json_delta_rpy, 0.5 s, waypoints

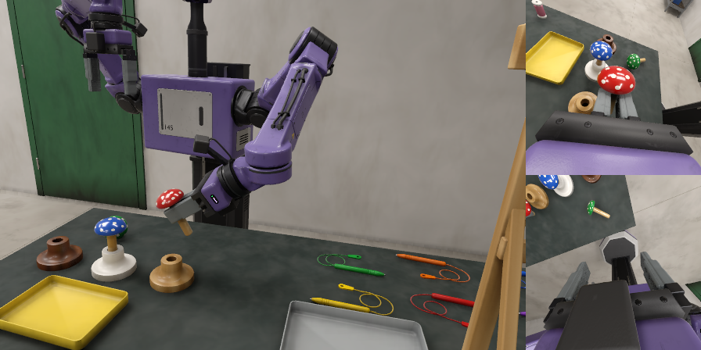R 424 6 324, 0 0 -100, 0 -100 0, 94. L 554 264 119, 15 -82 -56, -96 -26 12, 15. Camera 1058 631 391, -89 -34 -30, -37 93 5

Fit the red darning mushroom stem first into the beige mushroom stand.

{"right": {"position": {"x": -0.1, "y": -0.1, "z": 0.0}, "rotation": {"roll": 0.0, "pitch": 0.1, "yaw": 0.0}}, "left": {"position": {"x": 37.4, "y": 14.8, "z": -0.6}, "rotation": {"roll": -20.0, "pitch": -10.9, "yaw": -1.3}, "grip": 0.00}}
